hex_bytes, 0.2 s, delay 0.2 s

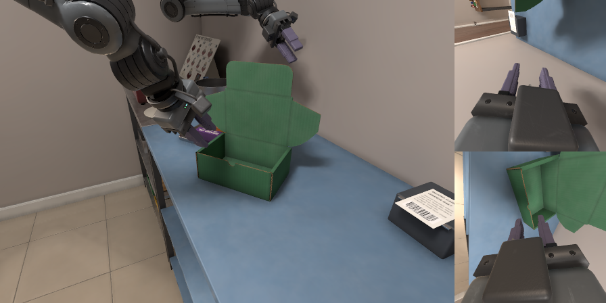R -53 241 518, 40 80 45, 40 -60 69, 32. L 200 123 837, 45 62 -65, -7 75 66, 44. Base. Camera 425, -1 48 88, 100 2 0

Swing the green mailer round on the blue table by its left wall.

8AD81889F88E80AAD0A8487B7F77F07B688B54F891800800800
